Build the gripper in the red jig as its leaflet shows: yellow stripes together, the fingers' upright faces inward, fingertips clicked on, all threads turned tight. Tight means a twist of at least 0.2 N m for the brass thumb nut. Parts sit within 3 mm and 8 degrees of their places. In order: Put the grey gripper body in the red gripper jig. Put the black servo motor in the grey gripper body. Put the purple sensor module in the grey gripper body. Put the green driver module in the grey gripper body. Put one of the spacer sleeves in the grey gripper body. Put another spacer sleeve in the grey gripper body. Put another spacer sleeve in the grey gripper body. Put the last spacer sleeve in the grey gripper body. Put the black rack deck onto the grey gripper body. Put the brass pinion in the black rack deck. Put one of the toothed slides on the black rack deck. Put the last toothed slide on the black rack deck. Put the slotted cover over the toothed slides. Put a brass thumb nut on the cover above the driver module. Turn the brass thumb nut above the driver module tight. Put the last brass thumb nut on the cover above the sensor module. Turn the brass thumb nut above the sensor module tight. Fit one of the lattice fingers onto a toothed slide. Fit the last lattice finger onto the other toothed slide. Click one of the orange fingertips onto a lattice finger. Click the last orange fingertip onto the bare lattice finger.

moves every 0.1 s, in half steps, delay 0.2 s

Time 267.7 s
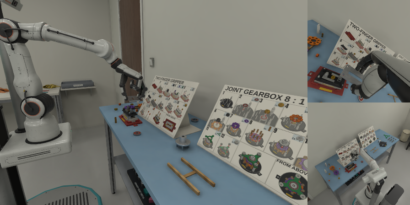C515 R468557484500600498595500531053t522528677i534603678m508603678r485561579l469560572e337471452

R483550536
R494542514
R499524502502498501500
R500508500
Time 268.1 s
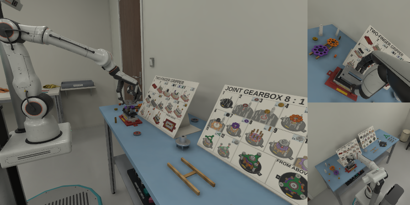C515 R460567498500600499590500543053t522528677i534603678m508603678r485561579l469560572e338471451

hold
hold
hold
hold
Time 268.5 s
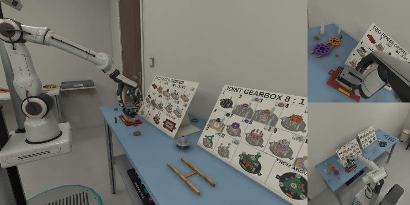C515 R460571498500600500590501544053t522528677i534603678m508603678r485561579l469560572e339471451

R501500498
hold
Rt500515497m500493498
hold
R500500500
hold
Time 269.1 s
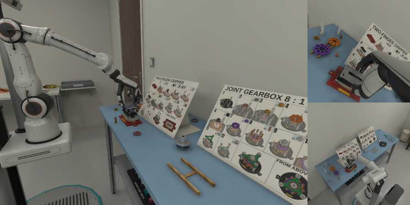C515 R460571498499600500590501544053t522528677i534603678m508603678r485561579l469560572e339471451

hold
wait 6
R500500500500502500500
R500504500
R500506500501500502500
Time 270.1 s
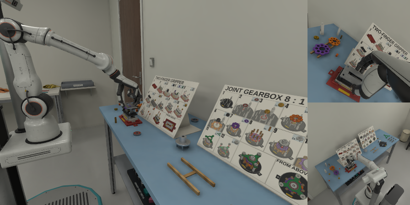C515 R460571498500600500590501544053t522529676i534603678m509603678r485561579l469560572e339471451

R500506500
R500504500
R499504498
R499504498
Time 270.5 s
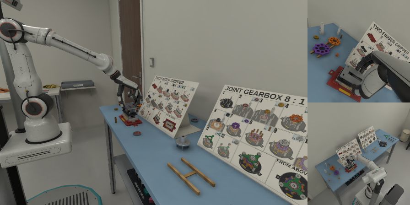C515 R460572498499600500590501544053t521529676i534603678m509603678r485561579l469560572e340471452

R499504498
R500504500
R500504500
R498504501
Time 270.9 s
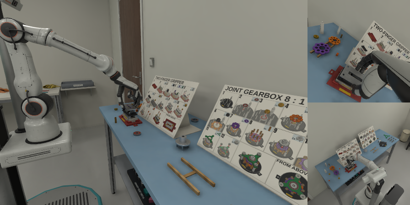C515 R460574498499600500590501544053t521529676i534603678m509603678r485561579l469560572e341471452

R498504499
R499506498
R499506498
R500506500
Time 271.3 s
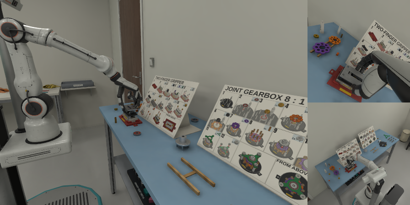C515 R460575498499600500590501544053t521529676i534603678m509603678r485561579l469560572e341471452

R500504500
R499504498
R499502498
R500502500
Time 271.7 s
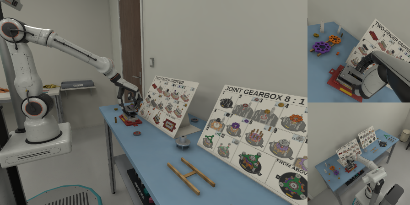C515 R460576498499600500590501544053t521529676i534603678m509603678r485561579l469560572e342471452

R498504501
R498504499t501514498i498492499
R499504498
R499504498
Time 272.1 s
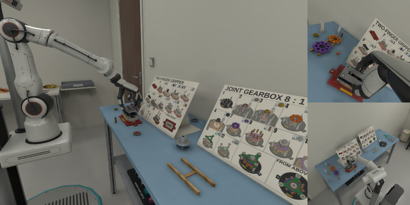C515 R460577498499600500590501544053t521529676i534603678m509603678r485561579l469560572e342471452

R500504500
R500504500
R499504498
R499502498
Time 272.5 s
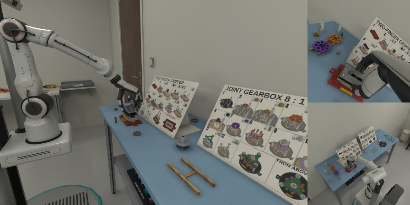C515 R460578498499600500590501544053t521529676i533603678m509603678r485561579l469560572e343471453

R498502499
hold
hold
Rt501511499i500494499m500495499
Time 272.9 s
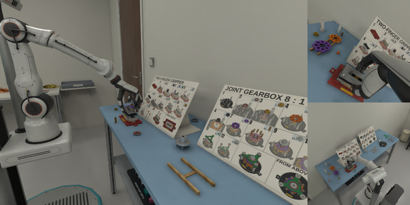C515 R460579498499600500590501544053t521528676i533603678m509603678r485561579l469560572e343471453

Rt500504500i500498500m500498500
Rt500499500i500501500m500501500
Rt500499500i500501500m500501500
Rt500498500i500502500m500502500
Rt500498500i500502500m500502500
Rt500495500i500506500m500505500r500499502l500499502
Rt500497500r500500505l500500504
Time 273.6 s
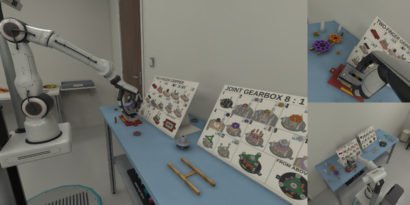C515 R460579498499600500590501544057t521527677i533605678m509605678r485561579l469560572e343471453

Ri500503500r500499506l501498505
Rr501495507l502497508
Rr501496506l501497506
Rr500499506l500500504
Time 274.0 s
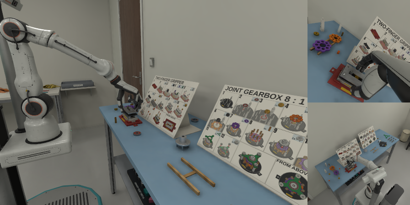C515 R460579498499600500590501544066t521523677i533610678m509610678r486560585l469558577e343471453

Rr500501505l500500503
Rr500500503
Ri501500500r500500502
R500498500l501499501
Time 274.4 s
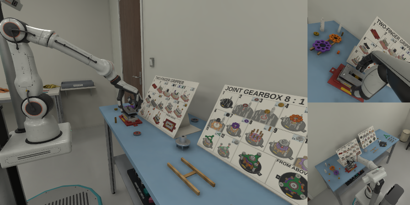C515 R460579498499600500590501544066t521523677i533610678m509610678r486557592l469557583e343471453

R500488500
R499474498
R499456498
R499444498
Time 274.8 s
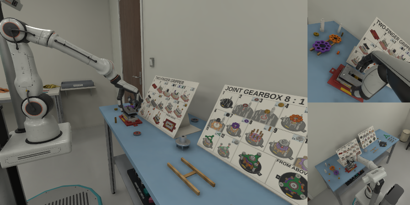C515 R460577498499600500590501544066t521523677i534610678m509610678r486557594l470555585e342471452

R500446500
R500458500498500501500
R500476500
hold
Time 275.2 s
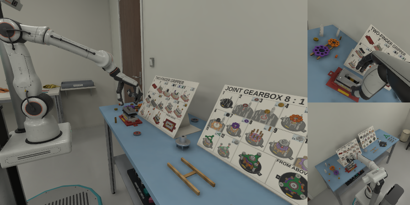C515 R460567498499600500590501544066t521523677i534610678m509610678r486557594l470555585e339471451

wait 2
Rt500496501i498506501m500494497
Rt500484502i495518502m498471482
Rt500473501i491530500m499460460
Rt501469498i492528497m501462441
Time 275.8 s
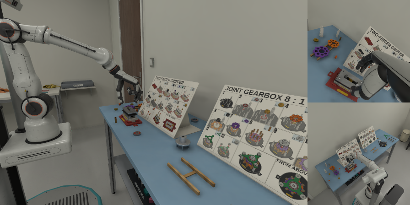C515 R460565498499600499590501544067t521522677i534612679m509609677r486557594l470555585e338471451

Rt501478496i493518495m503482450
Ri496508497m501494477
Rm500498491
Rm500500495
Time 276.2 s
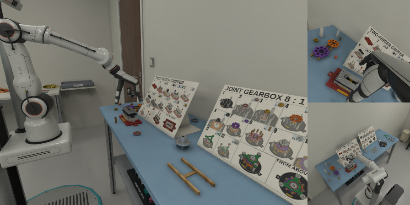C515 R460565498499600499590501544096t522486676i523646677m509562611r486557594l470555585e338471451

hold
hold
hold
hold
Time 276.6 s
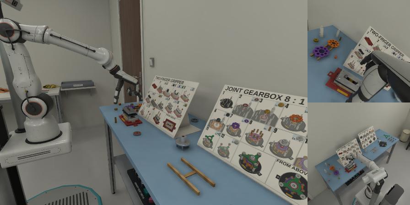C515 R460565498499600499590501544099t522485675i522648676m509562605r486557594l470555585e338471451

hold
R491494511502492499500t500509502i500490502
R480490526502480499500t500515502i500485502
R467482545501466498500t500517501i500483501
R456478558501454498500t500512500i500487500
R453476569504446499500t500511500i500488500
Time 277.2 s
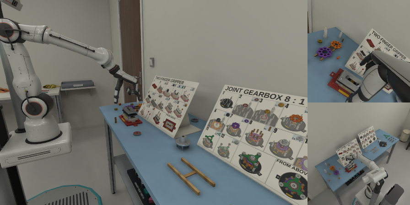C515 R457564502499600500585501552081t522496677i522636678m509562605r486557594l470555585e337471450

R455480577502442501500t500513500i500487500
R460494578501438502500t500513500i500487499
R465506574501438504500t500510500i500488492
R466520570501438504500t500508495i501488484
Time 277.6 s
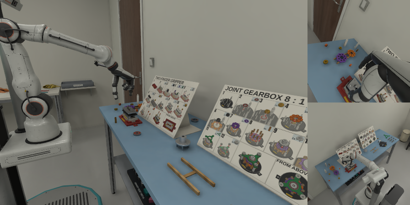C515 R449560515501600499562500579060t522510677i522621678m509562605r486557594l470555585e338471450

R463528567503438503500t500509488i502488481
R458534564503436503500t500509484i502492487
R457538560503438503500t500504491i501497495
R457542560503438503500t501505489i500499499
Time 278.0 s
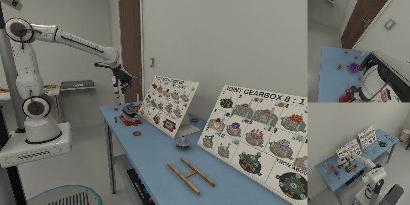C515 R441563531501600498519502598037t522524672i523603662m509562605r486557594l470555585e349470454

R458544556503442503500t501505493
R462548548503450503500
R467548538502458501500t501503499
R479542523502474501500t499500502i500497499m500500499r500500499l500500499
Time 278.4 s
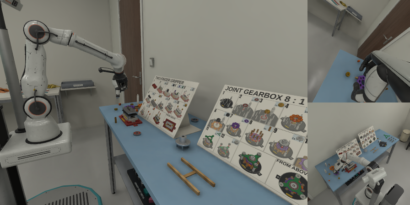C515 R432572544501600499474501597027t523532656i524599656m509562605r486557594l470555585e362472462

R488534510501486502500t500499500i500499500m499500500r499500500l500500499
R494520502t500499500i500499500m500499500
R498508501t501504498i501496499m500500498r500500498l500501498
Rt501502499i500501500m500500501r501500500l500500501
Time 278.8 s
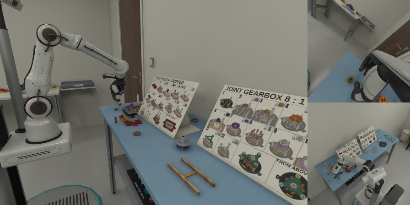C515 R427582550500600499453501588025t523533656i524597656m508562605r486557593l470555584e370474469

Rm500500501r500500501
hold
Rl501500500
hold
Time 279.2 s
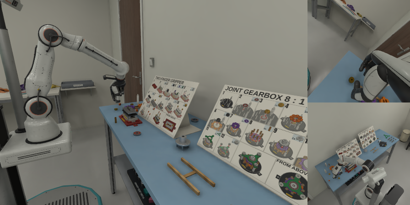C515 R427583550500600499453501588023t524535655i524597656m509562605r486557593l469555585e370474469

hold
R499498496
hold
hold
R498498499
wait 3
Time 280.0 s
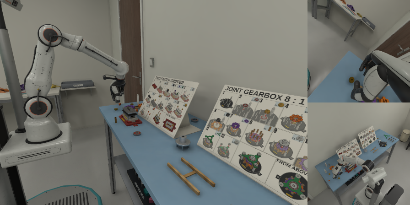C515 R426582550500600499453501588023t524535655i524598656m509562605r486557594l470555585e370474469

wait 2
R501518496502500501500
R502538493
R502558493
R501564498
R501554498
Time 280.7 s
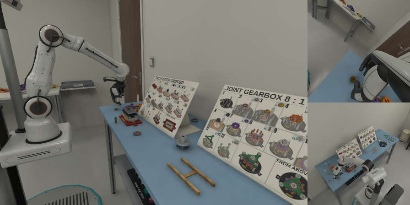C515 R426587549499600500453500588024t524535655i524598656m509562605r486557594l470555585e372475470

R499536496
R499514498
R499504498
hold
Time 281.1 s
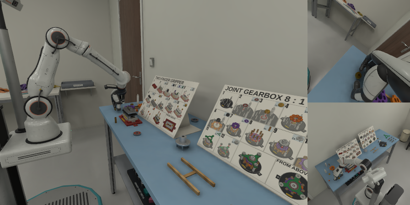C515 R427598549499600500453499588024t524535655i524598656m509562605r486557594l470555585e377477473

Rt500504500i500498500
Rt501509500i501492500
Rt500512500i501488500
Rt500509500i501488500
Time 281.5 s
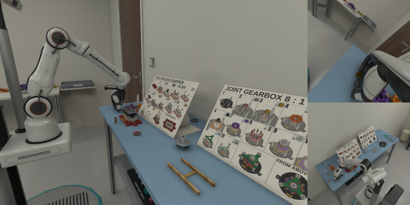C515 R427599549499600500453500588021t524537655i524597656m509562605r486557594l470555585e377477473

Rt500506500i501495500
Rt500493499i500499499
Rt500496498i501496497m500500498r500500497l500500498
Rt500501497i501493496m500499495r500500496l501500496
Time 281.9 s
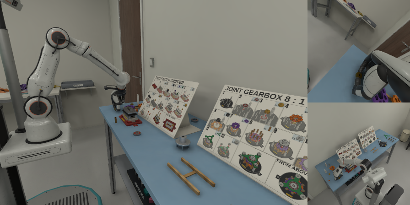C515 R427599549499600500453500588007t524546655i525588657m509561605r486557594l470555585e377477473

Rt501509498i502490497r500500496
Rt501509498m500500495r500500496l501501496
Ri501492498m500500495r500500496l501501496
Rr500501496
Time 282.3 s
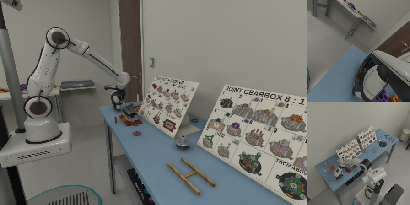C515 R427599549499600500453500588007t525544654i526583655m509561600r486557589l470556580e377477473

Rt501508497i501492497m500500496r500501496l500501497
R499496498m500500496r500501496l500501497
R499484498
R499466496m500501496r500501497l500501497
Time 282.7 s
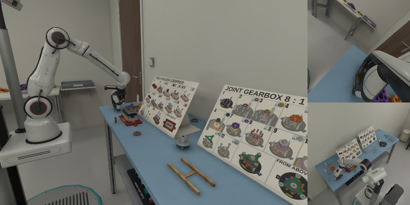C515 R427599549499600500453500588007t525544654i526583656m509561595r486557585l470557577e377477473

R505448490
R513434480500502500500i501491496m500502498r499502498l500501498
R531424456500506500500
R545418433501510502500m500502499r499502498l500501499
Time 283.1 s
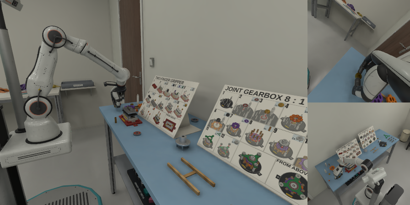C515 R428591548500600501453499588007t525544654i526584656m509562590r486558581l469558573e374475471

R557420417501514502500
R563426409501514502500
R568434404498514501500
R571442399498514501500
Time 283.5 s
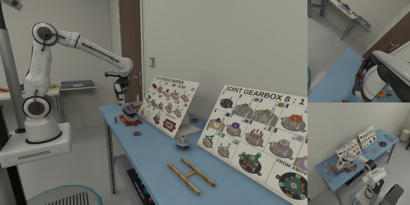C515 R438574534500600502461498592008t525544654i525583656m509564589r485560580l469560572e369473464

R573462398498514501500
R574482394496514501500
R575504391496512501500
R570522397496512501500
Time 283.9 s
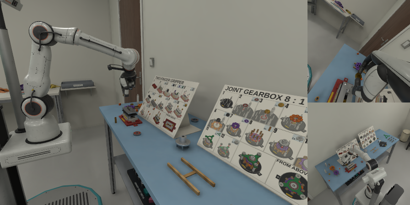C515 R454563512500600504471497596008t525544654i525583656m509564589r485560579l469560572e370473459

R560536412496512501500
R547544431498508501500
R528544459498504499500
R510538483
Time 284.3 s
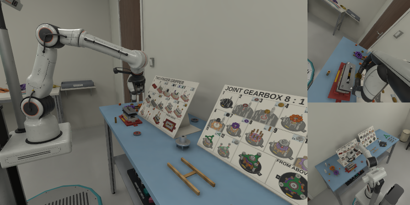C515 R469570491498600503480496598008t525544654i525583656m509564589r485560579l469560572e383477455

R501522496
R499508498
hold
hold
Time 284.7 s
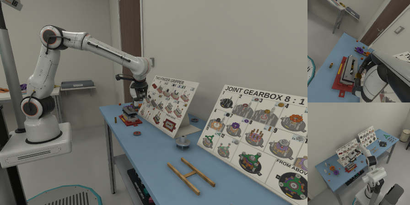C515 R471575488499600502480497598008t525544654i525583656m509564589r485560579l469560572e385478454

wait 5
Rt500507498r500501500
hold
hold
R498500501
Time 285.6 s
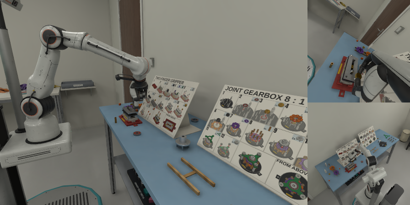C515 R471575488499600502480498598008t525544654i525583656m509564589r485560579l469560572e385478455

hold
R498502501500502500500
R499504498
R499504498
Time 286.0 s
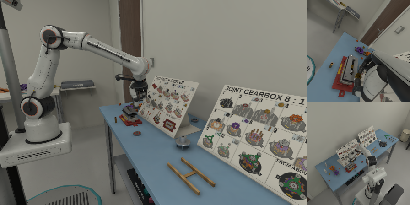C515 R471575489499600502480498598009t524544654i525583656m509564589r486561580l469560572e385478455

R499504498501500498500
R498504501
R498502499
R498502499
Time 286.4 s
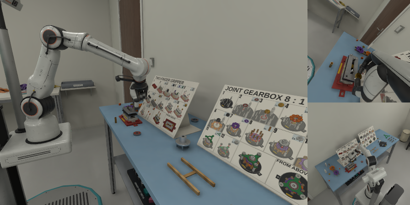C515 R471577489500600503481497598009t524544654i525583656m509564589r486561580l469560572e385478454

R498502499
R498504501
hold
R498504501
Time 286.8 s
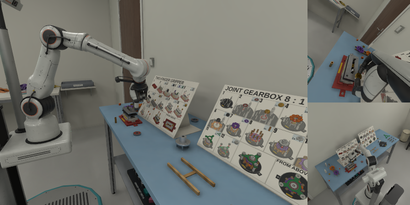C515 R471578488500600503481497598009t524544654i525583656m509564589r486561580l469560572e385478454

R498504499
R498506499
R499506498
hold
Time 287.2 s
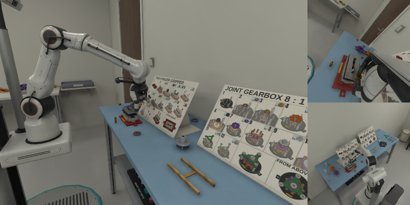C515 R471579489500600503481497598009t524544654i525583656m509564589r486561580l469560572e386478454

R498502501
hold
R498500499
hold
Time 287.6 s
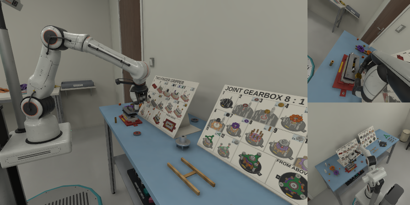C515 R471580489500600503481497598009t524543654i525583656m509564589r486561580l469560572e386478454

hold
Rt500503499i500498499m500500502r500499501l500500501
Rt500496500i500504500m500500503r500499503l500499502
Rt499495500i502504500m500499504r500499504l501499503
Rt494497500i507502500m500499504l501499503
Rt489501500i511498500r500500503
Rt486505500i512495500m500500502l500500502
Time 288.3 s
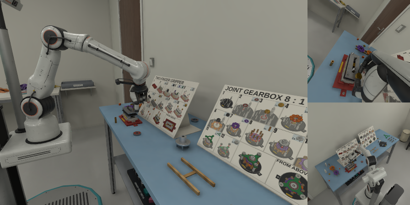C515 R471580488500600503481497598014t523540654i527587656m509563593r486560583l469559575e386478454

Rt490506500i508494500m500500502r500500502
Rt497507500i502494499l501500502
Rt504509499i497492498m500500502r500499502
Rt506509498i494491497
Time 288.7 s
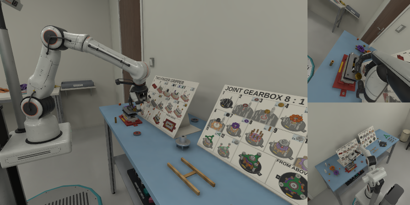C515 R471580489500600503481497598006t509545654i540582656m509563596r486560586l468558577e386478454

Rt506506499i495493498
Rt506504498i495494497m500500501
Rt507504498i495495497
Rt509504498i495495497r500500501l500500501
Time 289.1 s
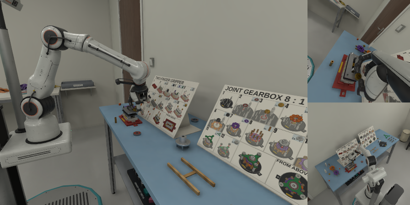C515 R471580489500600503481497598000t511549654i538579657m509563597r486559587l469558578e386478454

Rt510504498i495496497
Rt510504497i494495496
Rt510505497i494495496
Rt509506497i495494496m500500501
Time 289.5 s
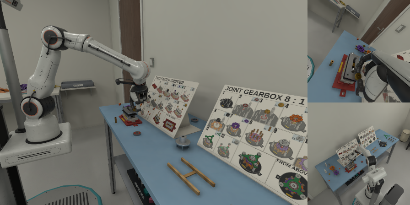C515 R471580489500600503481497598004t515546655i534581657m509563598r486559588l469558579e386478454

Rt508507497i498494497
Rt504499500i499501500
Rt502496500i500504500
Rt500496500i500505500
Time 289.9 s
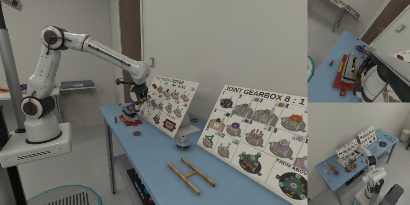C515 R471580489500600503481497598008t522543654i526583656m509563599r486559588l469558579e386478454

Rt496497500i504503500
Rt490501500i509499500
Rt487504500i513495500
Rt488506500i510494500
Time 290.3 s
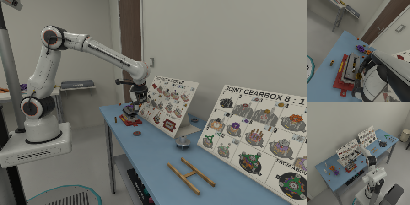C515 R471580488500600503481497598015t522539655i528588657m509563599r486559588l469558579e386478454

Rt495507499i505494499
Rt501508499i498493498
Rt506509498i495491497
Rt507506499i495493497
